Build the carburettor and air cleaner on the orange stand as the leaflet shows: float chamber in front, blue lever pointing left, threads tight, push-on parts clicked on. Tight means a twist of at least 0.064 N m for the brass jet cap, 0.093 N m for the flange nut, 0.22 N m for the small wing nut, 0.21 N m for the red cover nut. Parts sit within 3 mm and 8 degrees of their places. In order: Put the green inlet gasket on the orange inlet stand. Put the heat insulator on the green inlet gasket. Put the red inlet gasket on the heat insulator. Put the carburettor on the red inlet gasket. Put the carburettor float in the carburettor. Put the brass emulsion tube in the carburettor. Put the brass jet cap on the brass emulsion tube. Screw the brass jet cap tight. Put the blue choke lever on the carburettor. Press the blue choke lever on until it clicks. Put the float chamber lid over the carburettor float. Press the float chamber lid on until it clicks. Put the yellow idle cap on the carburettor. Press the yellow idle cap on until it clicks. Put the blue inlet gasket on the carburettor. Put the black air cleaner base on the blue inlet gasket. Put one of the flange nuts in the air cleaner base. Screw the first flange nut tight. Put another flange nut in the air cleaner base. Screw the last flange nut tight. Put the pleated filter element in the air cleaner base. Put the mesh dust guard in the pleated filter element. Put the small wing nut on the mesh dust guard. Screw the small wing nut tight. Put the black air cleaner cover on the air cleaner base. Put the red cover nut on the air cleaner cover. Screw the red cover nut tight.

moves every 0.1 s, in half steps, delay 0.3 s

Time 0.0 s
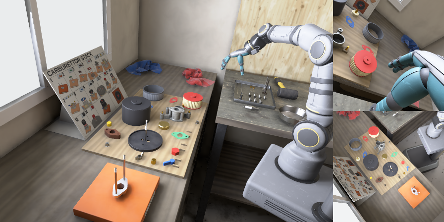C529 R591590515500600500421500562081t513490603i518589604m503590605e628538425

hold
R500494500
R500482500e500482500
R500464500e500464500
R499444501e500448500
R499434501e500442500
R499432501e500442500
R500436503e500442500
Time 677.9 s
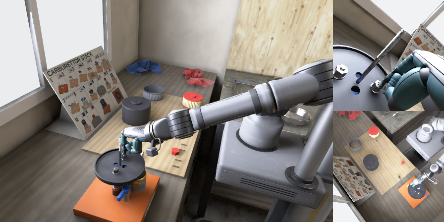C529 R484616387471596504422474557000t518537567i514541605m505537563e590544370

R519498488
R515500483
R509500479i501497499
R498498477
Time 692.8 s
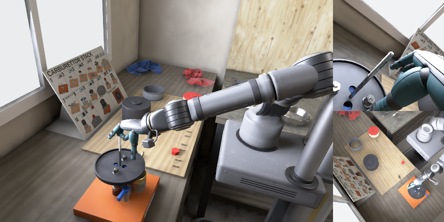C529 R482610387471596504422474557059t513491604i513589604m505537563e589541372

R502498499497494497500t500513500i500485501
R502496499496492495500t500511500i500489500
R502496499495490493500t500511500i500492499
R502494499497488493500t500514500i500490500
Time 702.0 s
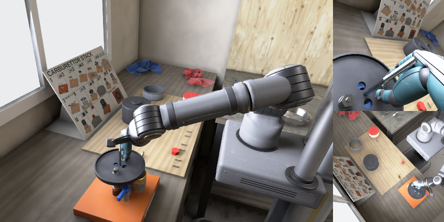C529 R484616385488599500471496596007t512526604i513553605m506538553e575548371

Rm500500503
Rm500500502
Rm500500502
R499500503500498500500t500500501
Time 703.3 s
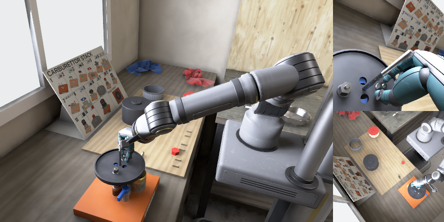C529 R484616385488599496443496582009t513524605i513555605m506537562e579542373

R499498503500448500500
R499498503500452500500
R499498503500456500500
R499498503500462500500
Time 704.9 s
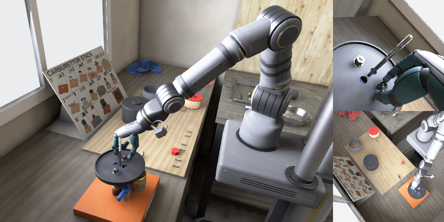C529 R484616385495599489400496509009t513524605i513555605m506537562e574523402

R501500502
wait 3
R499500503500496500500t500506500i500497501
R499498503500494500500
R499498503i500496500
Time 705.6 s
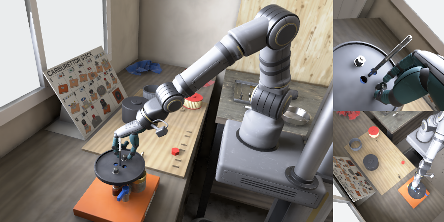C529 R484616385496599488400496506009t513524605i513555605m506537562e573523404

Rt500503499
Rt500507498i500494498m500500499
Rt501509497i501493498m500500497
hold
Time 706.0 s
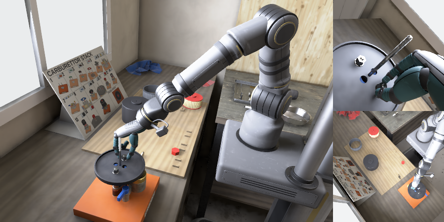C529 R484616385496599488400496503005t513527605i513552606m506537562e573523405

Rt500510497i501493498m500500497
Rm500500497
hold
Rt501511496i501492497m500500497
R501500502500508500500t501512496i501491497
R501500502499516498500m500500498
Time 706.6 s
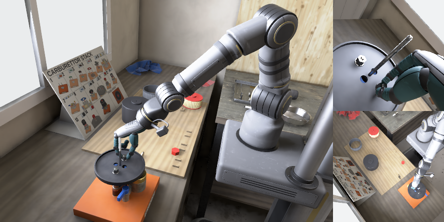C529 R484616385496599488400496503002t513528605i513550605m506537558e573523405

R501500502500522500500m500500498
R501500502500526500500m500500498
R501498502500528500500
R499498503500528500500
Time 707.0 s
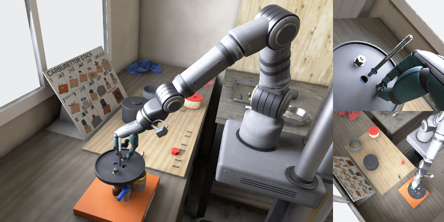C529 R484616385496599488400497507002t513529604i513550605m506537555e573523404

R499498503500528500500
R499498503500528500500
R499498503500530500500
R499498503500530500500
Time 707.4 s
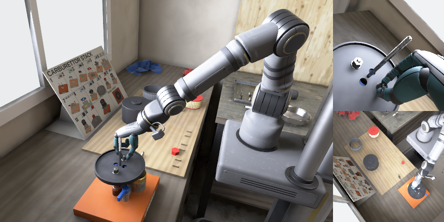C529 R484616385494599489402497522002t511529604i513550605m506537554e576525397

R501498502501530502500t505512497m500501499
R501498502501528502500
R501500502500528500500
R499500503500526500500
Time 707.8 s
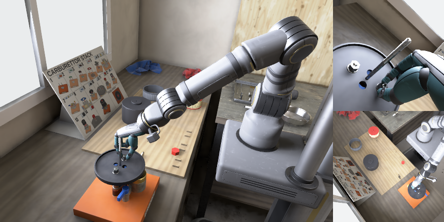C529 R484616385493599490406497535002t510529604i513550605m506537554e578528390

R499500503500520500500
hold
hold
hold
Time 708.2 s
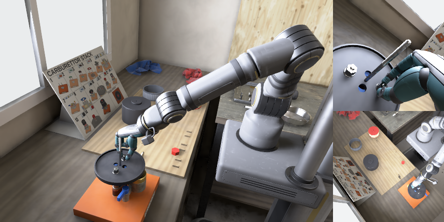C529 R484616385491599491413497550002t511529605i513550605m506538553e580531384

hold
R499500503500508500500t506513496i502490497
R501500502500518500500i502490496
R501500502500524500500t506513495
R501500502500528500500
R499500503500528500500
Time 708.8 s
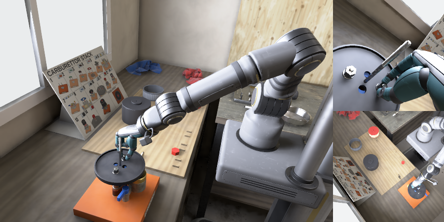C529 R484616385491599492415496553003t511529605i513550605m506538553e580532383

R499498503500528500500
R499498503500520500500
hold
hold
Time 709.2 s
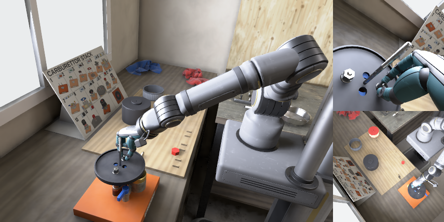C529 R484616385490599493423496564002t511529604i514550605m506538553e581535379

Rt507513496
hold
hold
R499500503500506500500t507515495i501489496
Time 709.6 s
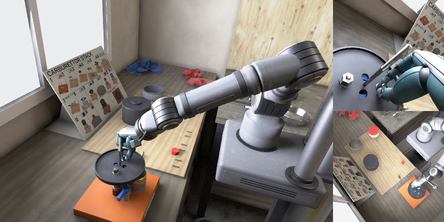C529 R484616385489599494429496570002t511529604i514550605m506538553e581537377

R499500503500510500500i501488496
R499500503500516500500t508515495
R499498503498516501500
hold
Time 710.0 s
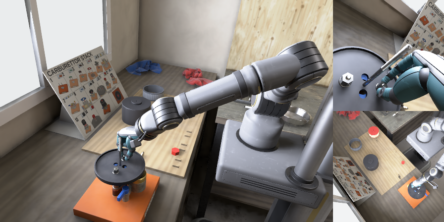C529 R484616385489599494429496571002t512529604i514550605m506538553e581538377

hold
R501500502500504500500
hold
hold
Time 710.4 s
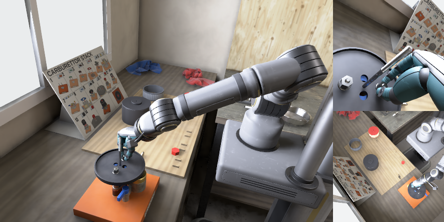C529 R484616385488599495435496576002t512529604i513550605m506538553e580539376

hold
R499498503500506500500
R499498503500510500500t507516494i502487495
R499498503500516500500
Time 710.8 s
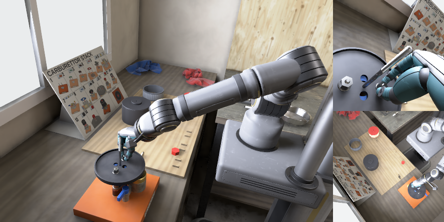C529 R484616385488599495436496577002t512529604i513550605m506538553e580540375

R499500503500518500500
hold
hold
hold
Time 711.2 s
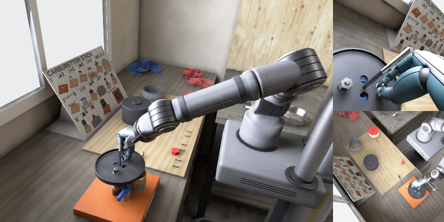C529 R484616385488599496439496579002t512529604i513550605m506538553e580541375

hold
R499498503500506500500t508517494i502486495
R499498503500512500500t508518493
R499498503500518500500
R501500502500518500500
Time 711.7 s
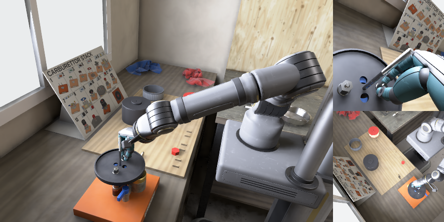C529 R484616385488599496443496582002t512529604i513550605m506538553e580542374

R499500503500514500500
hold
hold
hold
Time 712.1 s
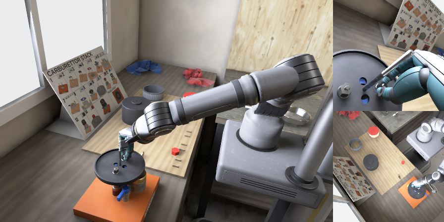C529 R484616385488599497449496586002t512529604i513550605m506538553e579543373

hold
Rt504509497i501492497
Rt499500500i500499500
Rt500499500i500501500
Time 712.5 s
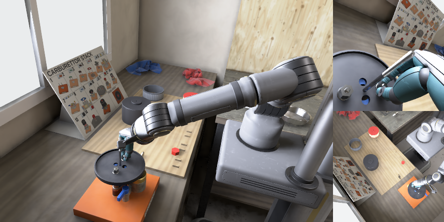C529 R484616385487599498452496588003t512529604i513550605m506538553e578544372

Rt501499500i500502500
Rt502499500i500502500
Rt502498500i500503500
Rt501497500i499503500
Ri500502500
Ri500501500m500499502
Rm500499505
Rm500498506
Rm499499505
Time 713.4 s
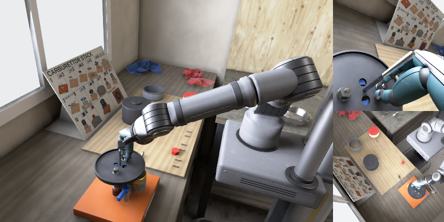C529 R484616385488599498452496588009t512525605i513554605m506538553e578544372

Rm499501503
Rm499501503
Rm500500502
Rm500500502
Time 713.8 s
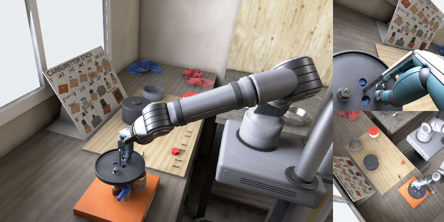C529 R484616385488599498452496588009t512524605i513555605m506536558e578544372

hold
R501496502t500499500i499501500m500500501
R501490502
R501478502i500501500
R499462503
R499436503
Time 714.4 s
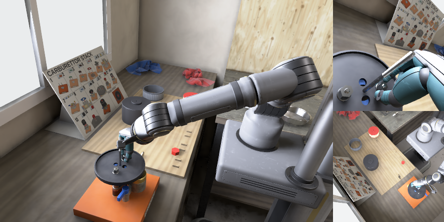C529 R484616385488599498452496588010t512523605i513555605m505537562e578544372

R499408503e514472518
R501392502
R501396502
R501414502
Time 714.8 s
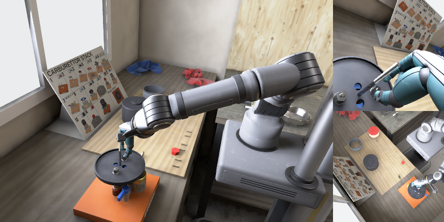C529 R484610385487599498452496588011t512523605i513556605m505536562e579542373

R499440503
R499462503
hold
hold
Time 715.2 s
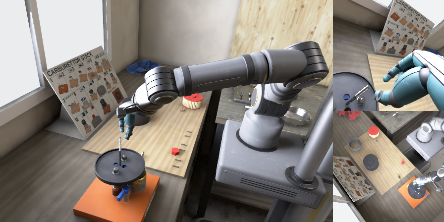C529 R484594385487599498452496588011t512523605i513556605m505536562e581537377

hold
hold
hold
Rt500496501i500505501m500500504
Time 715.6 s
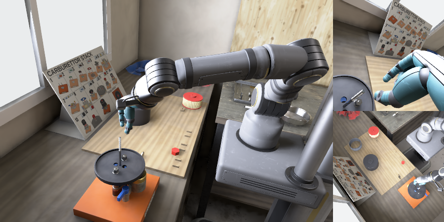C529 R484591385487599498452496588011t512523605i513556605m505536562e582536378

Rt500486502i500516502m499502518
Rt500475500i502525500m498520535
Rt501472498i505526498m498547537
Rt501479497i505518497m500546524
Ri505509498m502535508
Ri503503499m502516500
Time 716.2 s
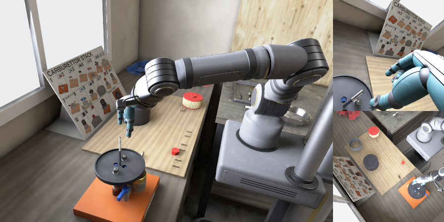C529 R484591385487599498452496588042t512506606i514575607m504545590e582536378

hold
R502500506t500502501i501498501m500497500
R508504520499504498500t500508501i500492500m500490500
R518508540499508498500t500511501i500489500m500488500
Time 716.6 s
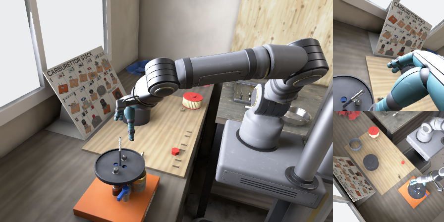C529 R484591385487599498452496588081t513490603i519587605m505588605e582536378

R529514568499512498500t500511501i500490500m500488500
R540520592499516498500t500509500i500490500m500488500
R550526611499518498500t500506499i500496500m500495500
R557528624501522497500t500503498i500497500m500495500
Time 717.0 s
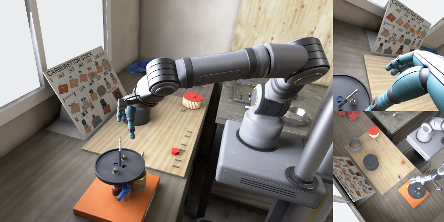C529 R486592388488599498454496589068t513497605i520577605m505578605e582536378

R560530631500522496500t500506499i500496500
R561532635500524496500t500502500i500497500m500496500
R562534637500524496500i500499500m500499500
R562534637500524496500t500502500i500500499m500499500
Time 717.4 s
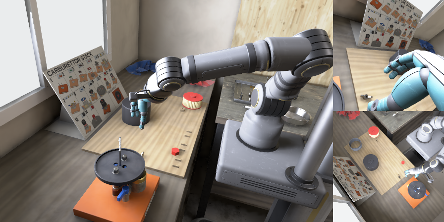C529 R493596404489599499463497593052t513506605i520571606m505570605e586532381

R564532636500522496500t500509499i500497499m500496499
R564532636500522496500t500502500i500499500m501500500
R562532637501524497500t499500500m500501500
R562532637501524497500
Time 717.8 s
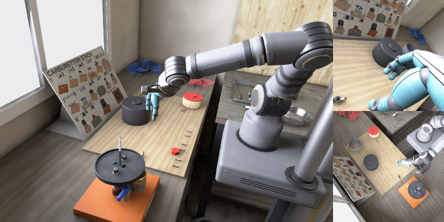C529 R503601425491600500475498597047t513509605i520569605m505567605e588529385

R562532637501524497500t500499500m500501500
R562532637499524496500
R562532637499524496500
R562532637499524496500
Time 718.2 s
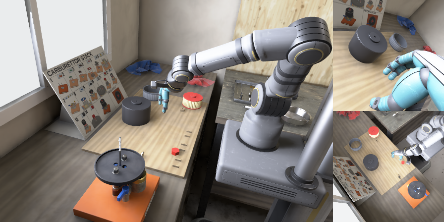C529 R512606446492600501487498599044t513511604i520568605m505567605e586527388

R561532635500522496500
R563532634501522497500
R563532634501522497500
R564532636499524498500
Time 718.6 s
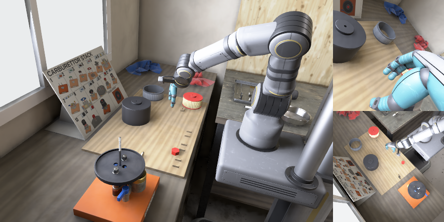C529 R522611467494600501500499600044t513511604i520568605m505568605e579525394

R562532637499524496500
R562532637499524496500
R562532637499524496500
R565532638499524498500
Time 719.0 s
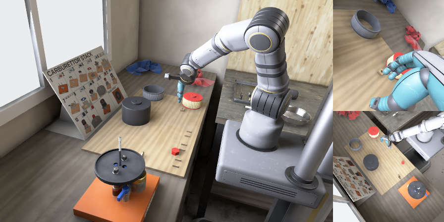C529 R532616487496600501512499599044t513511604i520568605m505568605e568525403

R565532638499524498500
R566532635499524498500
R560530627499522498500
R555526614499520498500
